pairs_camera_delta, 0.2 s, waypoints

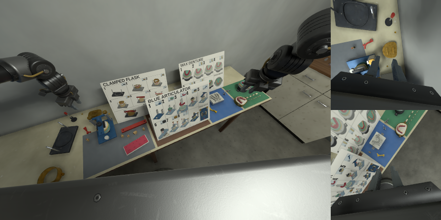R 395 -97 532, 11 26 96, 95 26 -18, 26. L -532 -30 666, -17 48 86, 1 -88 48, 34. Base. Camera 726, 0 -56 -83

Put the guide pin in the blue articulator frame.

R: position x=+0 y=+0 z=+0 | L: position x=-42 y=+3 z=+0 rotation rx=+0.0 ry=+1.6 rz=+10.4
